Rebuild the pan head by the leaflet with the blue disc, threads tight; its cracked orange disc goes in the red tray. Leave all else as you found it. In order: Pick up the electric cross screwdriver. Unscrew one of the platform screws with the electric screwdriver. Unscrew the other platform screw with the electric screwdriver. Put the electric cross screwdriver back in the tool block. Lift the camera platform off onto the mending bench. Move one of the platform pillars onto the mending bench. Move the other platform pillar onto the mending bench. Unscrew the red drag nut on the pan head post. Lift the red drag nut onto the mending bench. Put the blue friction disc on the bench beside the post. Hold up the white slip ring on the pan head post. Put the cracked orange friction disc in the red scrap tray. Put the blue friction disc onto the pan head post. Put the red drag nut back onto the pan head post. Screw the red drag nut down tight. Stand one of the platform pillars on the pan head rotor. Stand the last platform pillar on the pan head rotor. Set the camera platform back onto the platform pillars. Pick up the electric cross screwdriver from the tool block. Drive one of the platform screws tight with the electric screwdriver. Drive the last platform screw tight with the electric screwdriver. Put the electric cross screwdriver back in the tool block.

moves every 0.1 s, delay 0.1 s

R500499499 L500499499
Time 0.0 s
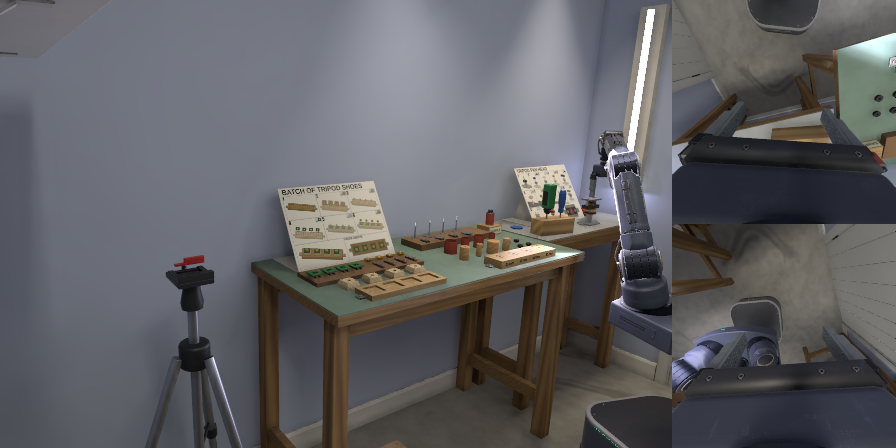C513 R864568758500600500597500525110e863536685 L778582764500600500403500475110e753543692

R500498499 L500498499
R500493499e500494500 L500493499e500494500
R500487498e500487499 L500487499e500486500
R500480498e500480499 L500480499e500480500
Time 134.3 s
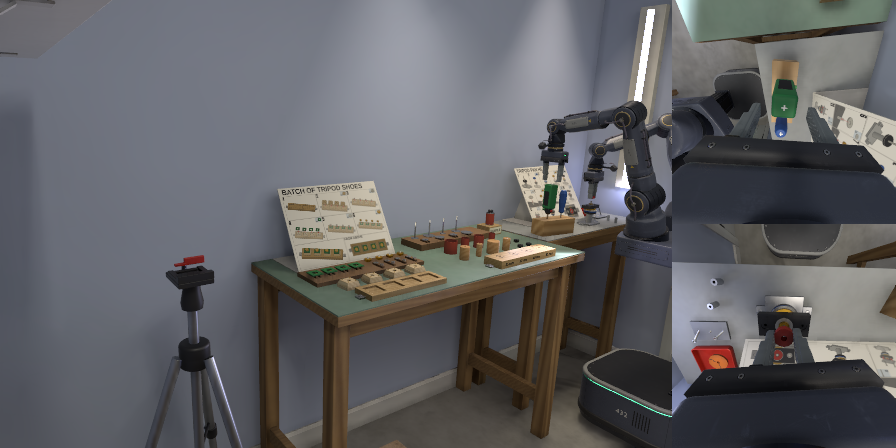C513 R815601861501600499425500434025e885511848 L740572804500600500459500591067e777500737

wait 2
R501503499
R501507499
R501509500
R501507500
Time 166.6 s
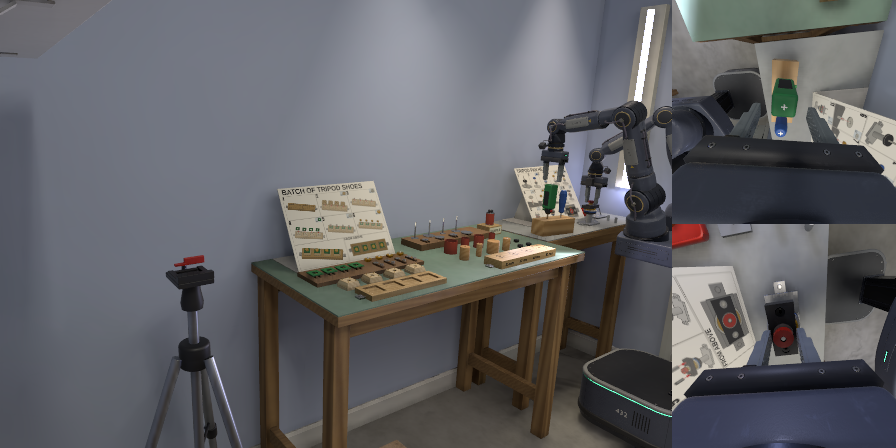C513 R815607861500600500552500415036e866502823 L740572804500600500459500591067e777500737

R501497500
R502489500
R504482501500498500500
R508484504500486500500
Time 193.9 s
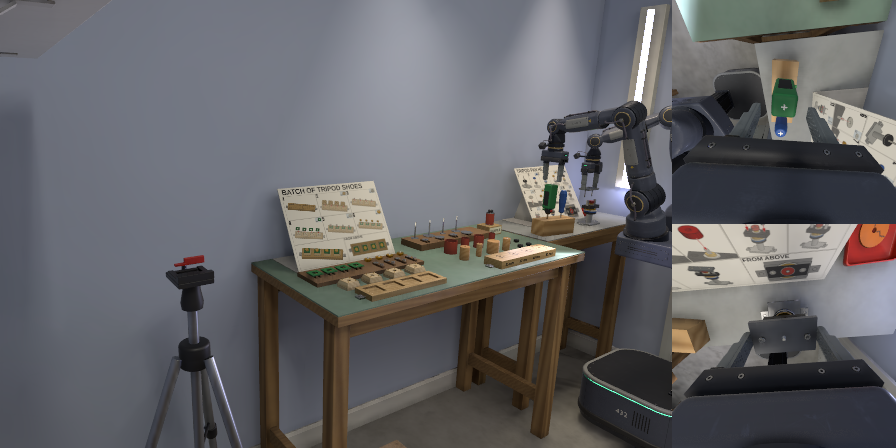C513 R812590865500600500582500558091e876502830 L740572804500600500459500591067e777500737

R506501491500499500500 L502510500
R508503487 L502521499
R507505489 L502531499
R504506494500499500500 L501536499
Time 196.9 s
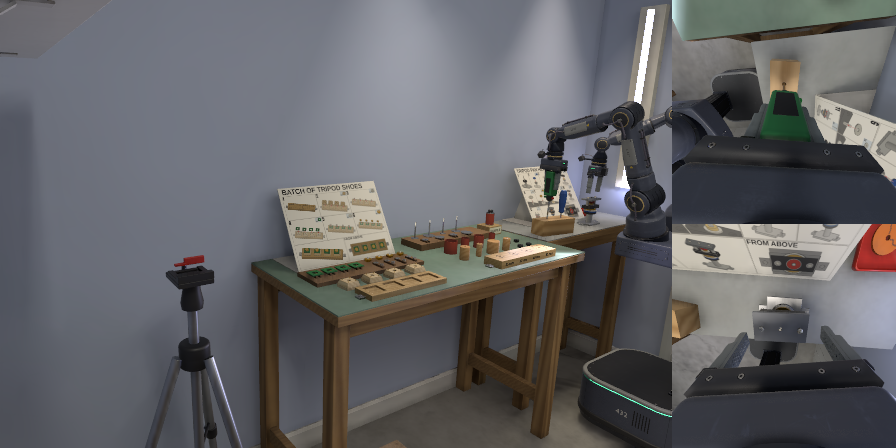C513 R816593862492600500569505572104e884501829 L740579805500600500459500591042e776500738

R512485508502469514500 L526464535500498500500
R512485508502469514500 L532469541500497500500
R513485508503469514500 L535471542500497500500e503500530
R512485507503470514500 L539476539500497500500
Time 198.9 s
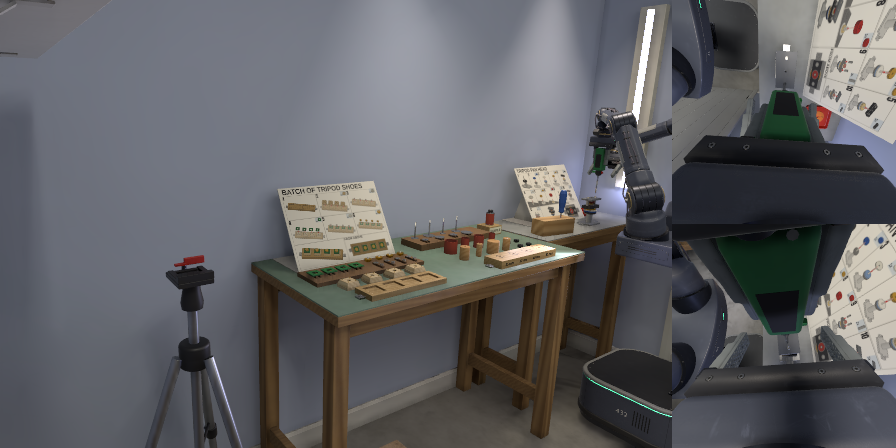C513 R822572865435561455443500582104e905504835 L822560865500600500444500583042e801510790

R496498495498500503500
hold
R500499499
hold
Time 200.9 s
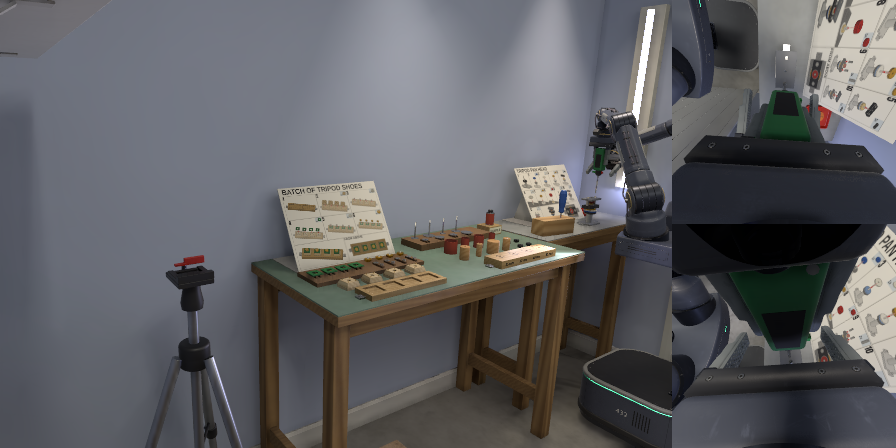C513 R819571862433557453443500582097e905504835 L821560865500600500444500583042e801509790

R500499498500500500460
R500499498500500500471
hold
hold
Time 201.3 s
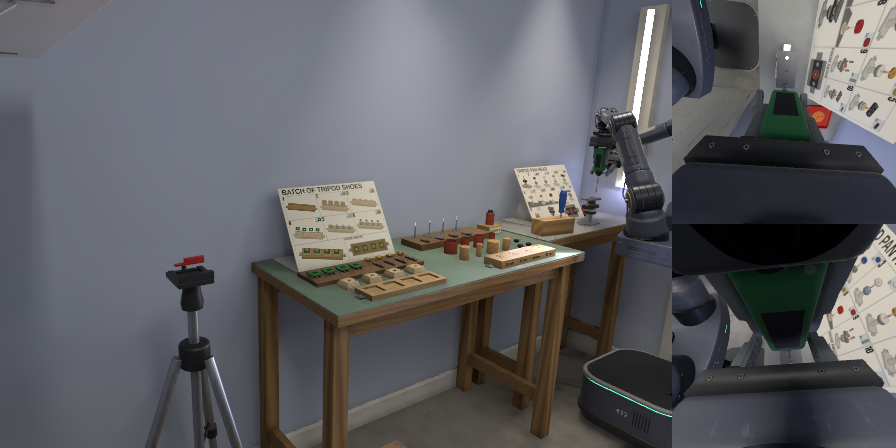C513 R820571862433557453443500582060e905504835 L822560865500600499444500583042e801509790

hold
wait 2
R499508499500500500520
R500517499
R500526500e492504512
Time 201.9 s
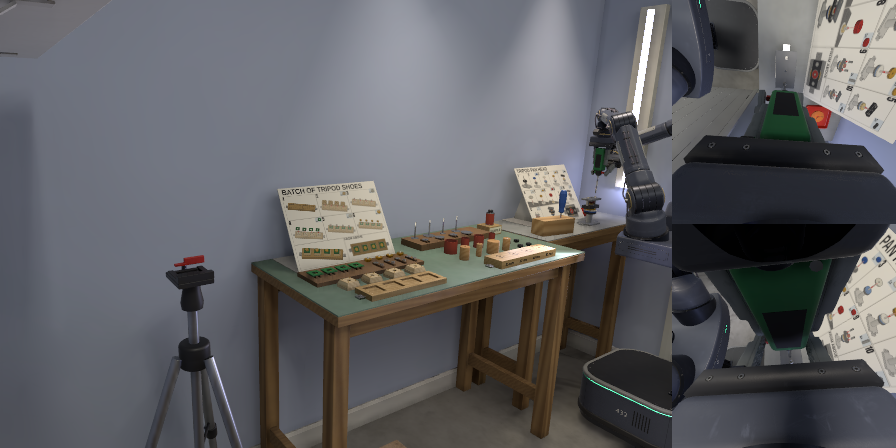C513 R819573862433557453443500582054e904505836 L821560865500600500444500583042e801509790

R500532502
R500538503501499500500
R502543505501499500500
R501545503
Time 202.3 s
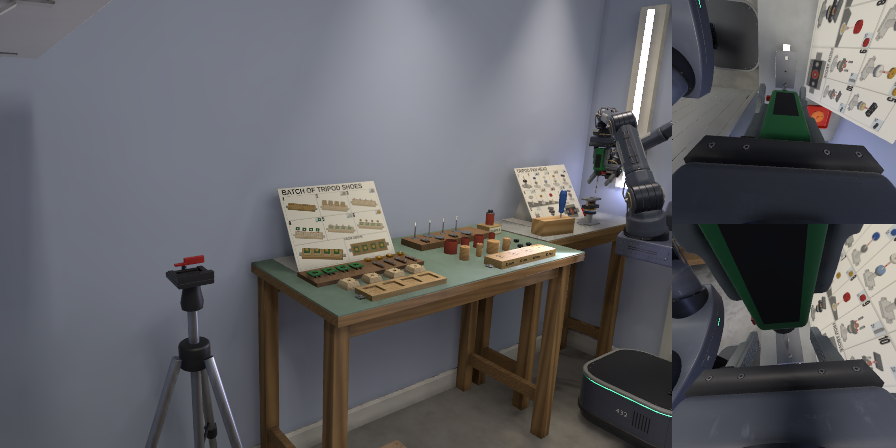C513 R820587864433557453442500582074e900509844 L821560865500600500444500583042e801509790

R501545501
R500542499
R500534499
R500526498
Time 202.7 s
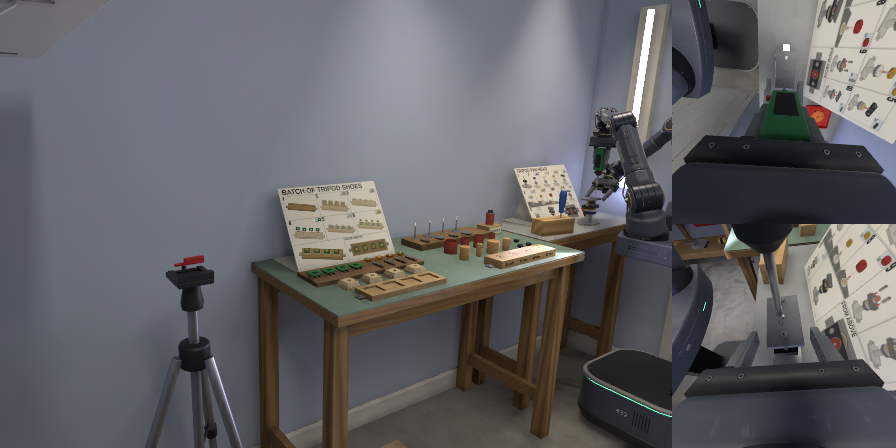C513 R820605865433557452442500582074e898516854 L821560865500600500444500583042e801509790

R500518498
R500509499
R500502499
hold
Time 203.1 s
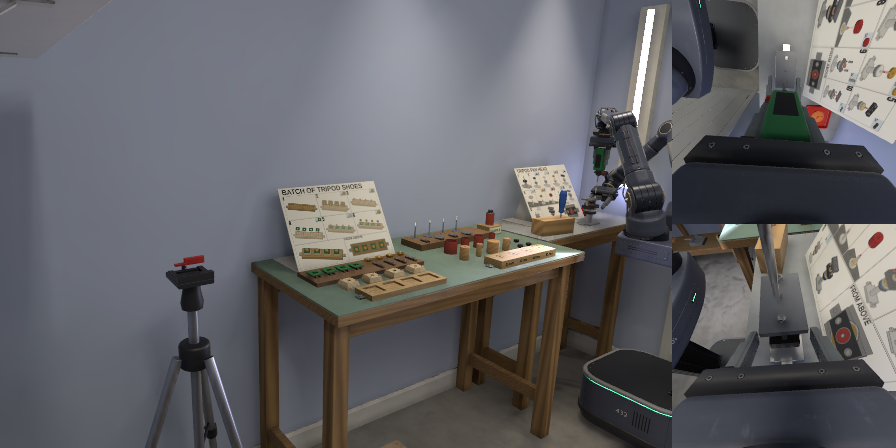C513 R820612865433557453442500582074e897519857 L821560865500600500444500583042e801509790

hold
R499499499500499500460
R499499499500499500460
R499499499500500500460
hold
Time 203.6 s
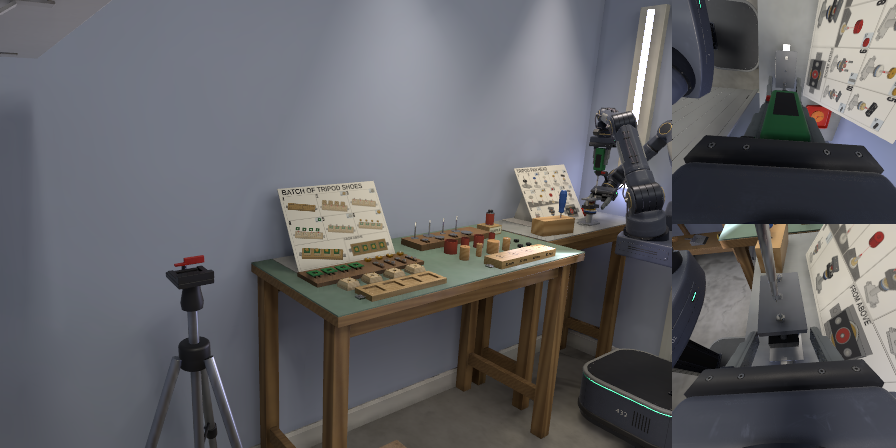C513 R820612865433557452442500581074e897519857 L821560865500600500444500583042e801509790

hold
R500499499500500500470
hold
hold
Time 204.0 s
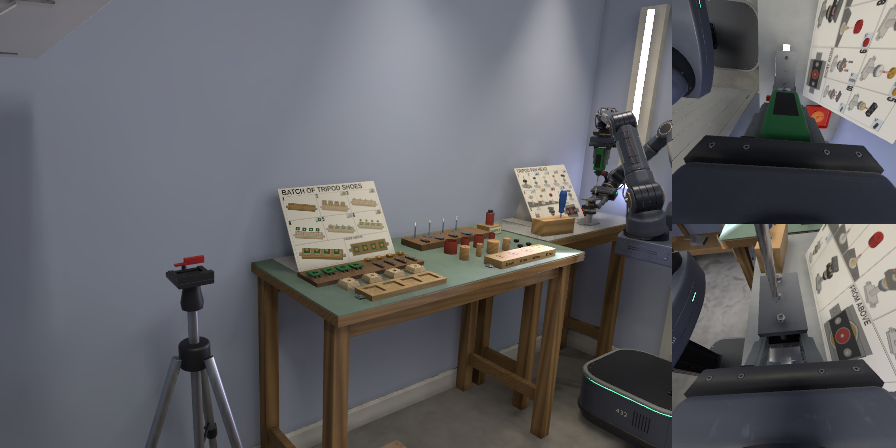C513 R820612865433557452442500581040e897519857 L821560865500600500444500583042e801509790

hold
hold
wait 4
L501503500
L502508502
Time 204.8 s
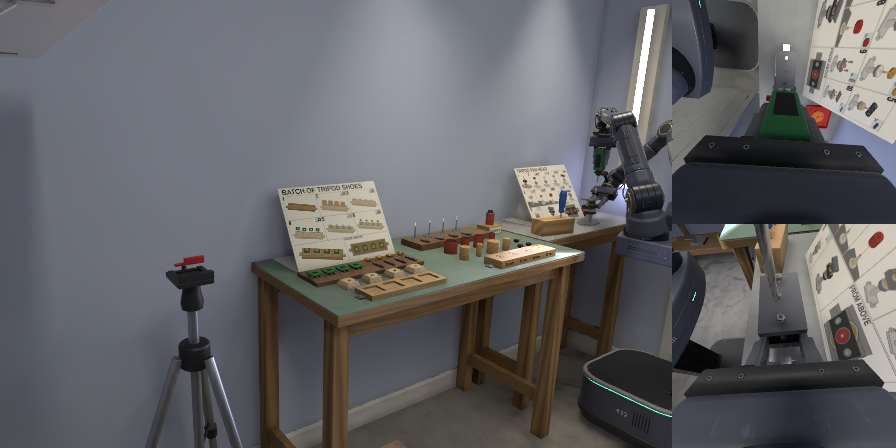C513 R820612865433557452442500581039e897519857 L822560865500600500444500583042e801509790

L502509502
L501507500
L500506499
L500505498
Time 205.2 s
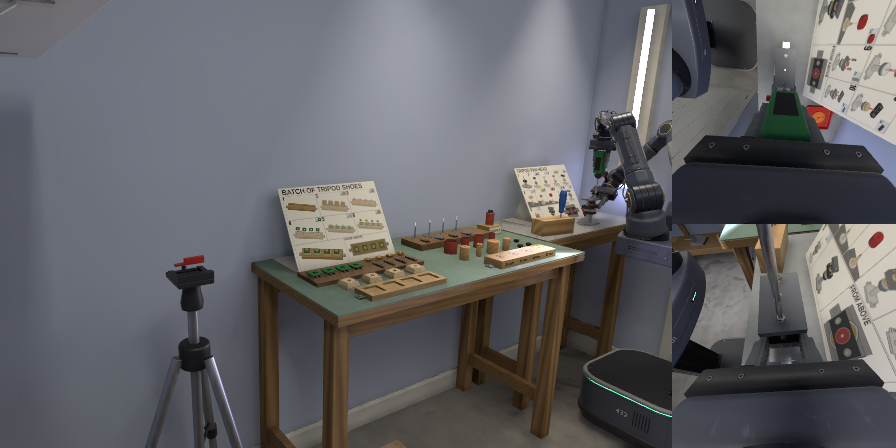C513 R820612865433557452442500581039e897519857 L822564866500600500444500583042e801510791

L499503498
hold
hold
hold
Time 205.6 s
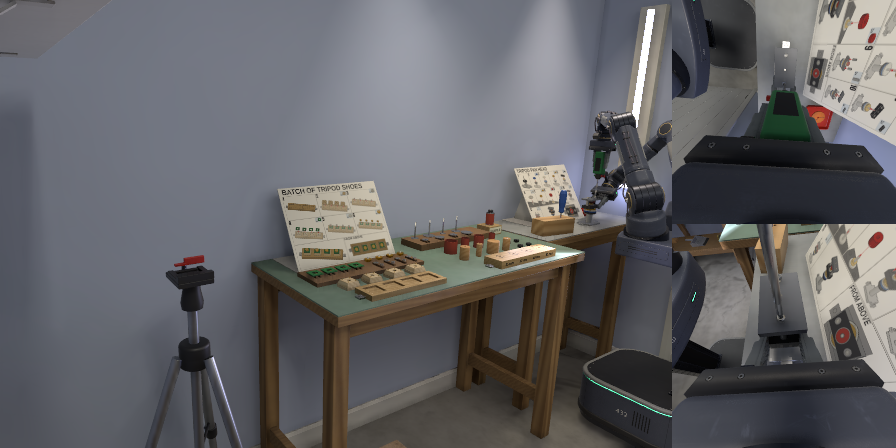C513 R820612865433557452442500581039e897519858 L822564866500600500444500583042e801510791

L500504498
L500506498
L500507498
hold
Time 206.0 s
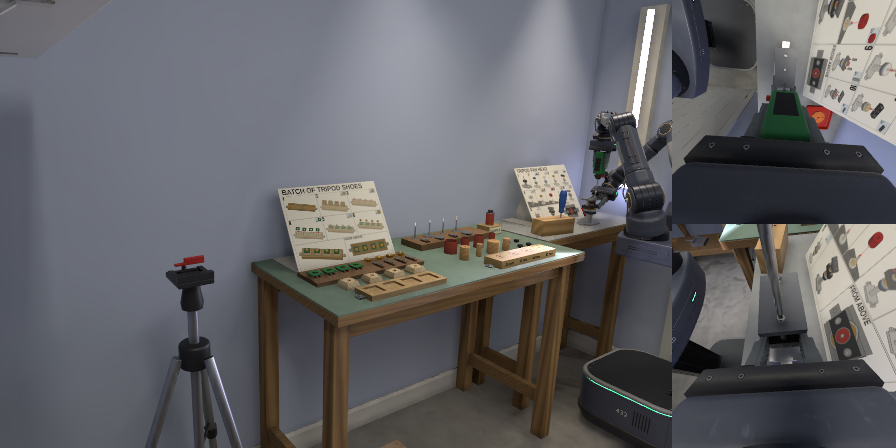C513 R820612865433557452442500581039e897519858 L822564866500600500444500583042e801510790

hold
L499507499
hold
L499508499
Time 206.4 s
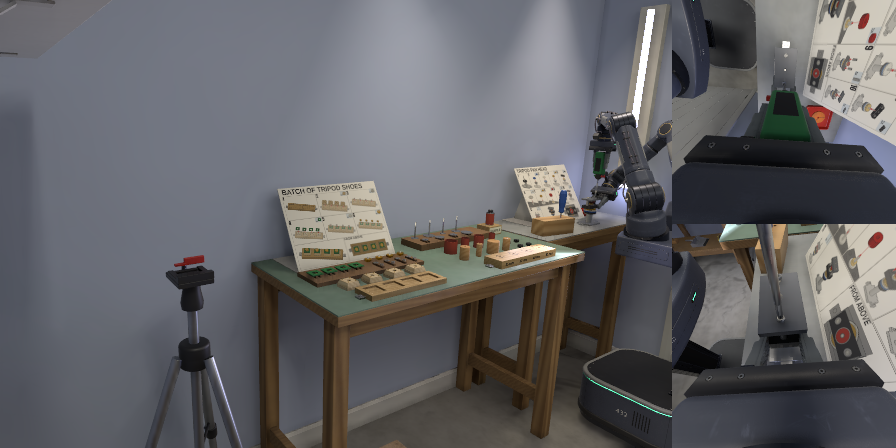C513 R820612865433557452442500581039e897519858 L822564866500600500444500583042e801510791

hold
L499507498
hold
hold
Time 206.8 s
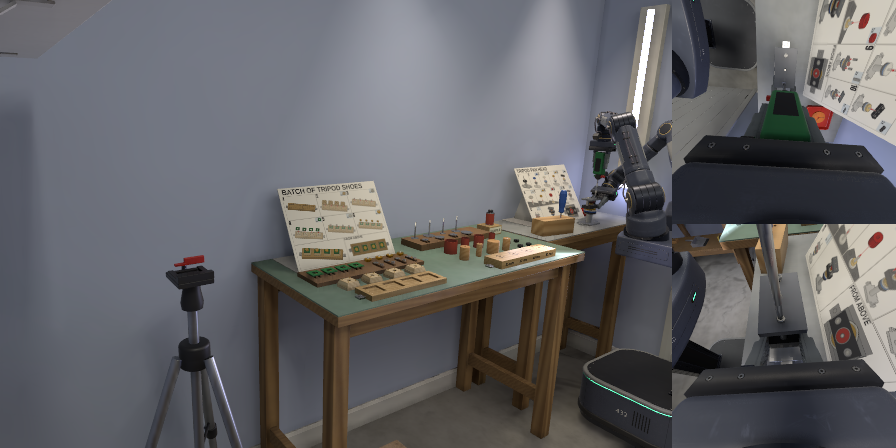C513 R820612865433557452442500581039e897519858 L822565866500600500444500583042e801510791

hold
L500507498
L499508498
hold
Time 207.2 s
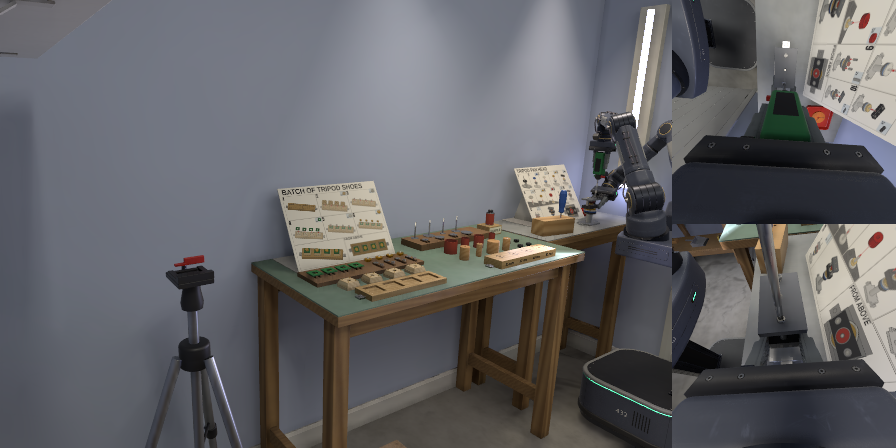C513 R820612865433557452442500581039e897519858 L822565866500600500444500583042e801510790

hold
hold
hold
hold
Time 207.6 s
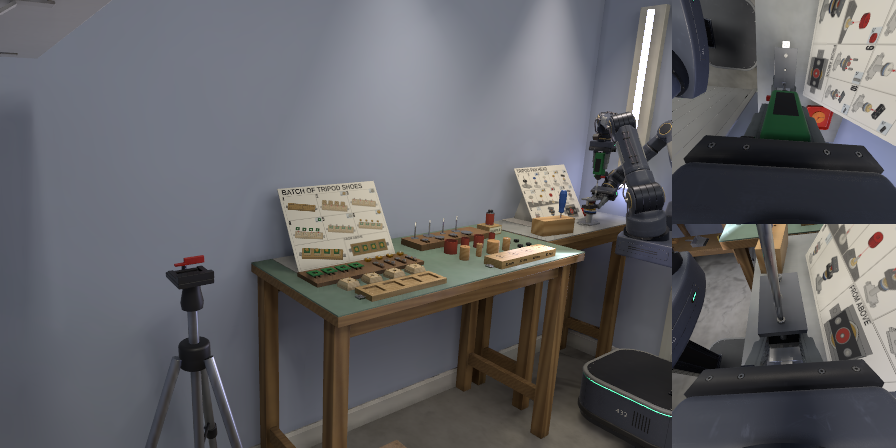C513 R820612865433557452442500581039e897519858 L822565866500600500444500583042e800510790

hold
L500507498
hold
L499508499
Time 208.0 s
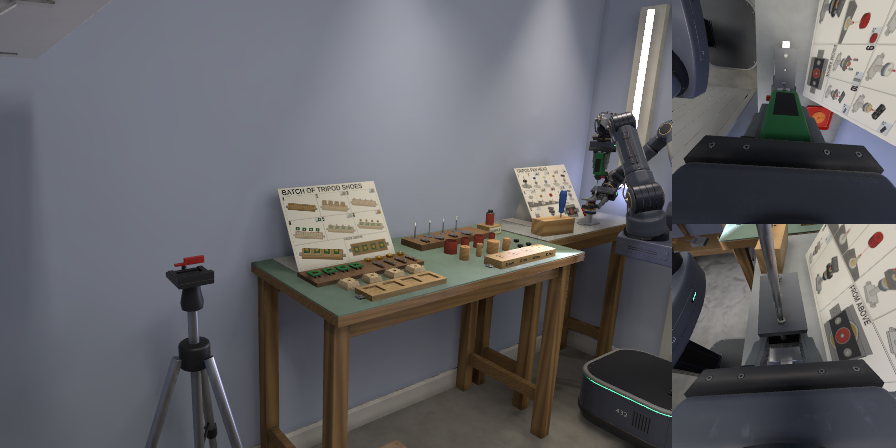C513 R820612865433557452442500581039e897519858 L822565866500600500443500582042e800510790

L499507499
hold
hold
hold
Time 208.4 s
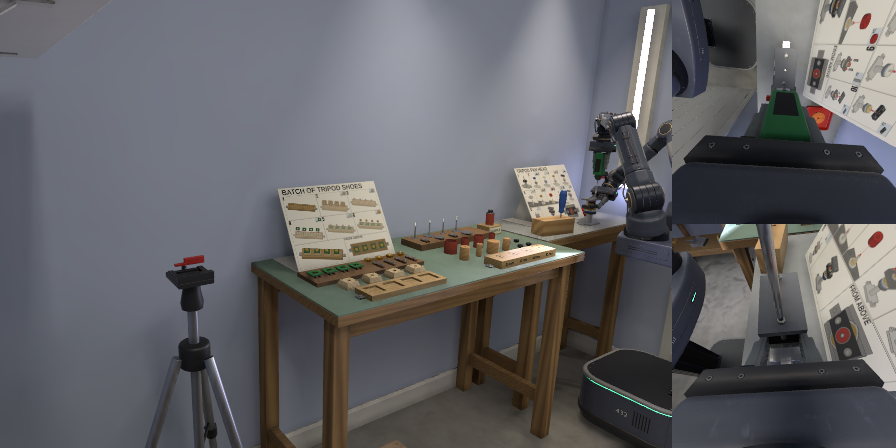C513 R820612865433557452442500582039e897519858 L822565866500600500443500582042e800510791

hold
hold
hold
hold
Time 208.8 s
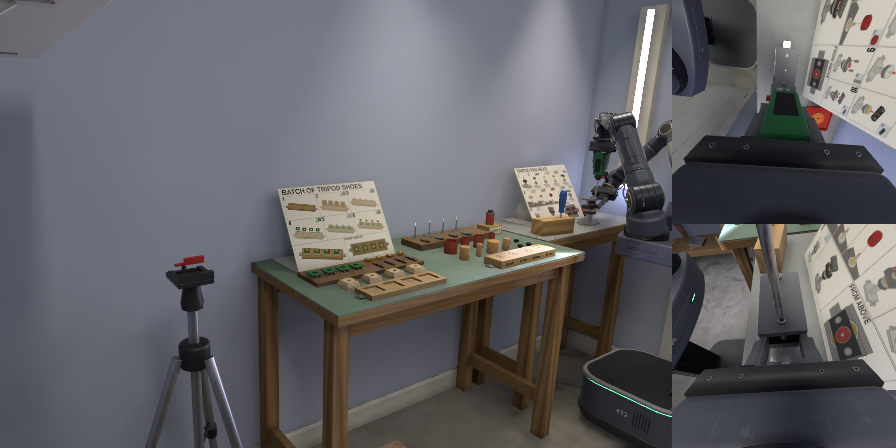C513 R820612865433557453443500582039e897519857 L822565866500600500442500581042e800510791

L499503498500499500500
L499499498500496500500
L499491498500499501500
L498484497500503501500
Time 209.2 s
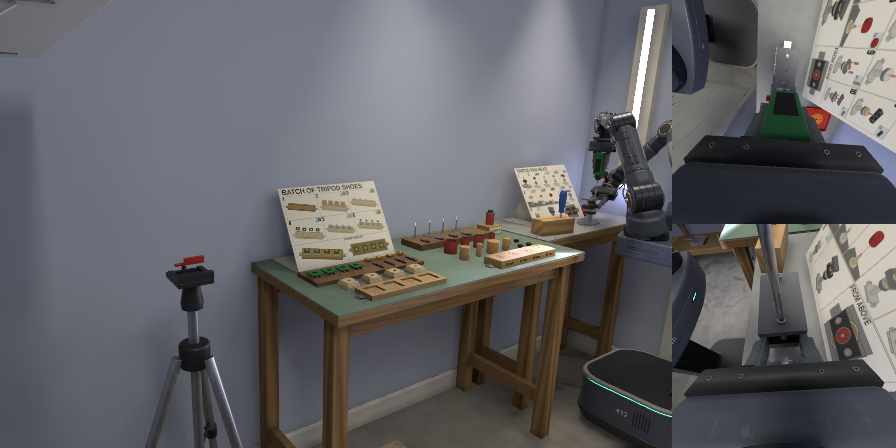C513 R820612865434557452442500581039e896519857 L822565866500600500440500580042e801510790

L491484491500505500500
L482491485
L475496481500501500500
L474498480
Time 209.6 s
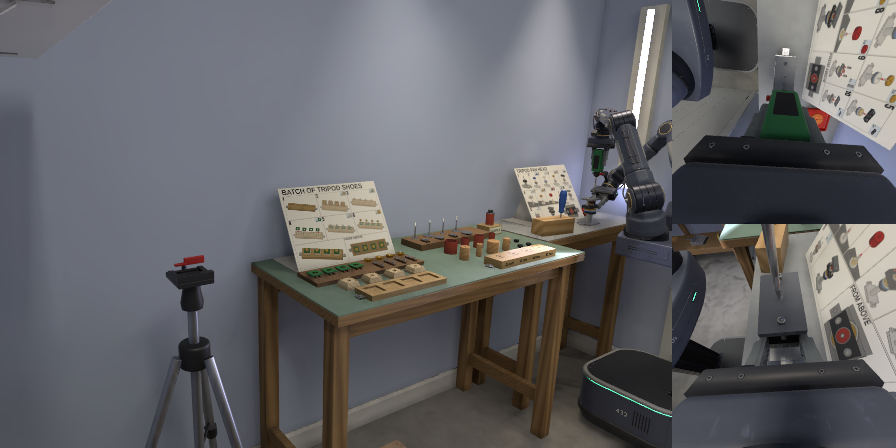C513 R820612865434557452442500581039e896519857 L816561862500600500443500582042e797507785

L478499483
L484499487
L492499493
hold
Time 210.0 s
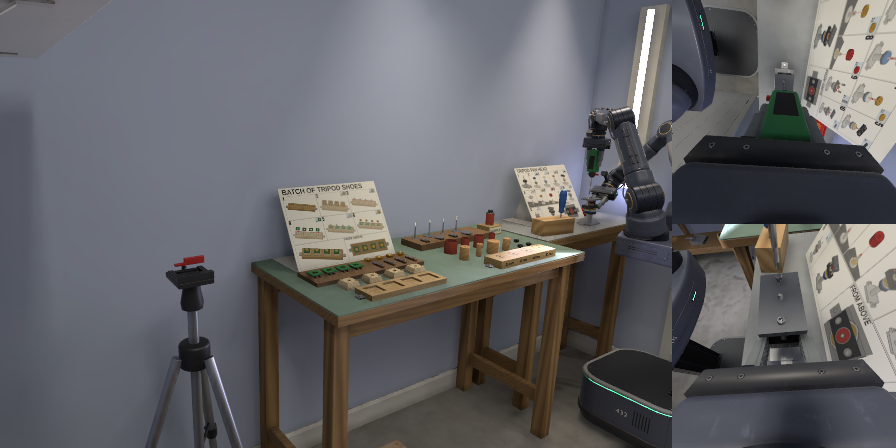C513 R820612865434557452442500581039e896519857 L809561857500600500443500582042e793504780

hold
hold
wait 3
L501502499
L501505499
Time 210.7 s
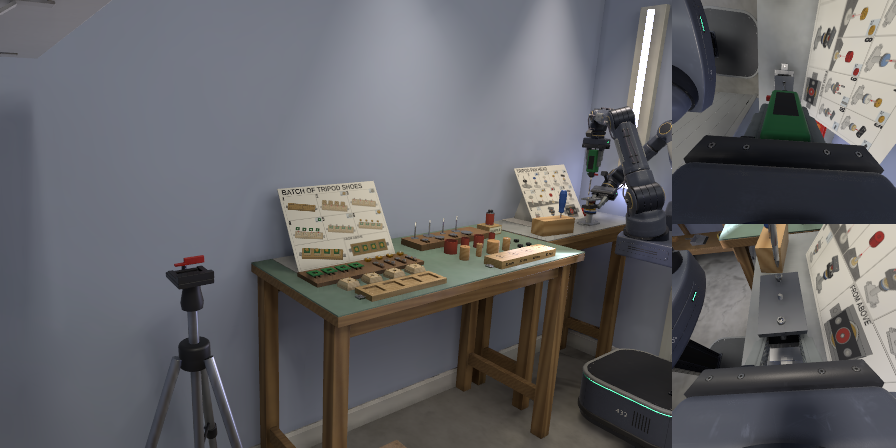C513 R820612865433557452442500581039e896519857 L809561857500600500443500582042e793504780

L501507499
L500506499
L500505499
L500504499
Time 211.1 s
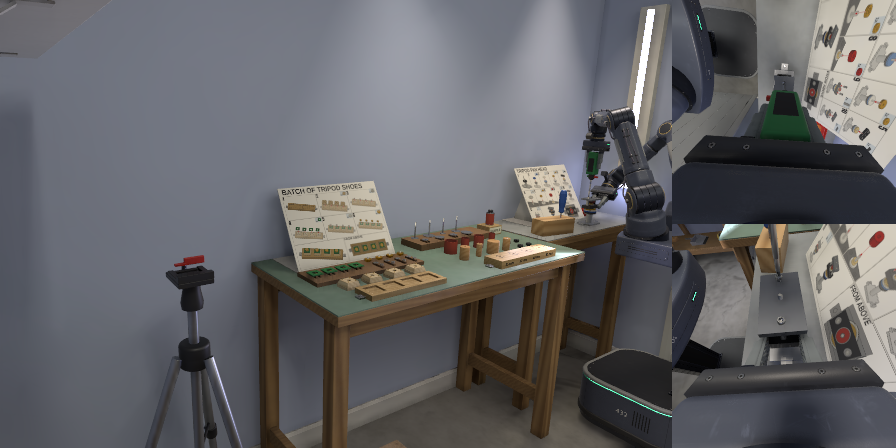C513 R820612865434557452442500581039e896519857 L809564857500600500443500582042e792504780

L500504499
hold
hold
hold
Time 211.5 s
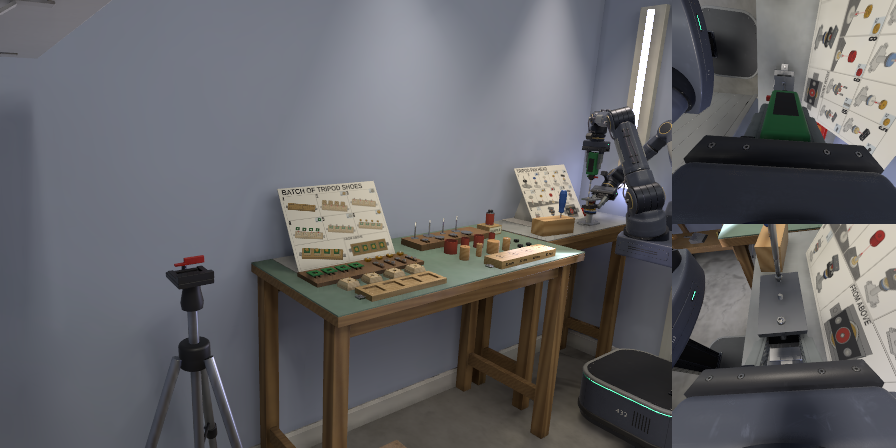C513 R820612865434558453442500581039e896519857 L809564857499600500443500582042e793505780

L500505499
L500506499
hold
L500507499
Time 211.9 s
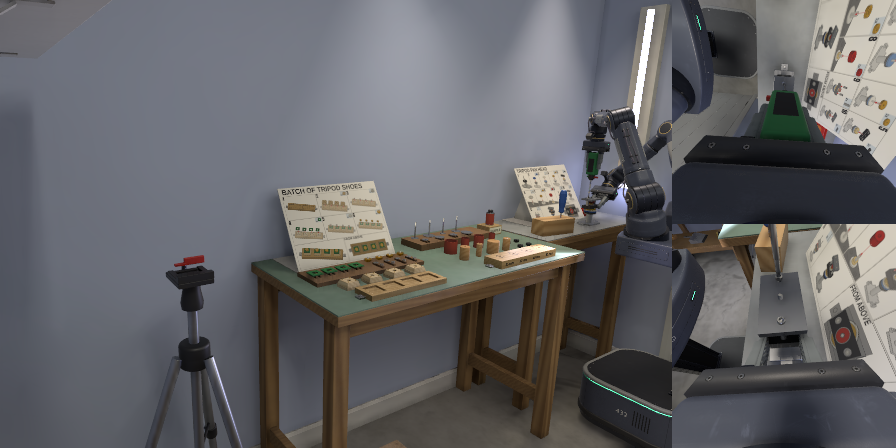C513 R820612865434558453442500581039e896519857 L809564857499600500443500582042e793505780

hold
hold
hold
hold
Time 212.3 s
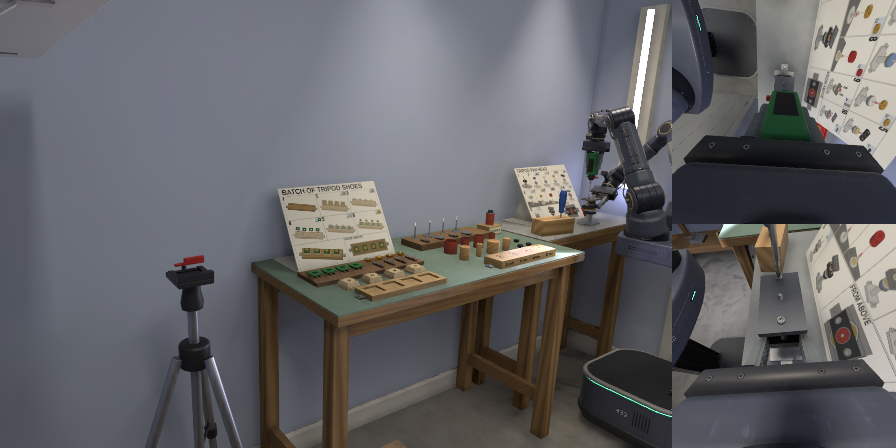C513 R820612865434558453442500581039e896519857 L809564857499600500443500582042e793505780

L500507499
hold
hold
hold
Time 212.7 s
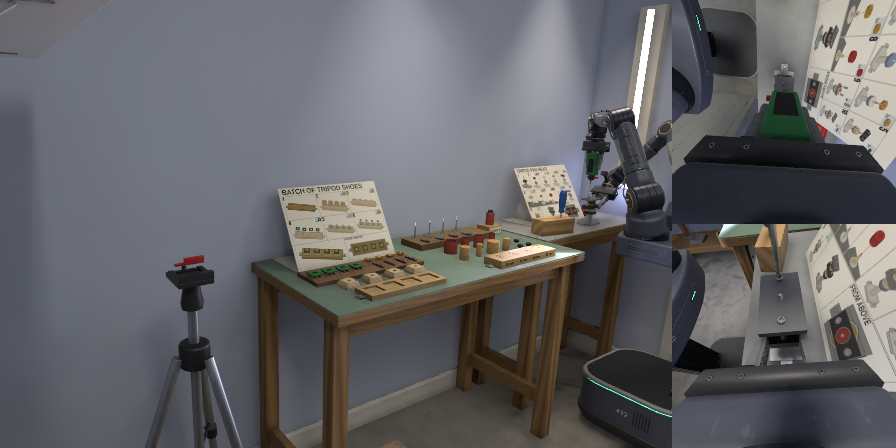C513 R820612865434558453442500581039e896519857 L809564857499600500443500582042e792505780

hold
L500507499
hold
L500507499
